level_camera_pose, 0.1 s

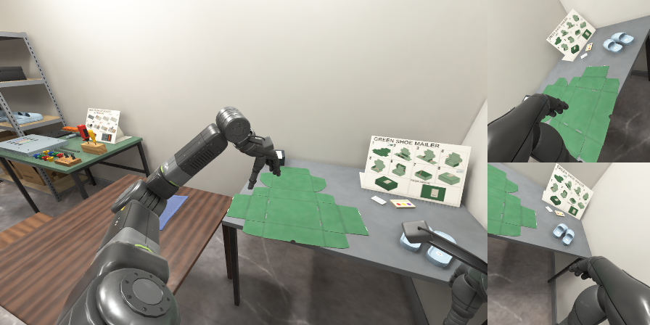R 343 372 173, 0 100 0, 77 0 64, 96, tips 15 -12 123, 21 106 124, 4 106 125, -13 107 122, -28 104 102. L 61 334 521, 0 100 0, -77 0 -64, 96, tips 15 12 123, 21 -106 124, 4 -106 125, -13 -107 122, -28 -104 102. Base. Head 50 27. Camera 659, -1 47 88, 100 2 0
R586593293500600500577500564096t500500500i500500500m500500500r500500500l500500500 L515584380500600500423500436096t500500500i500500500m500500500r500500500l500500500 B500500500 E500500

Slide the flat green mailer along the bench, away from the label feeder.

B555502544
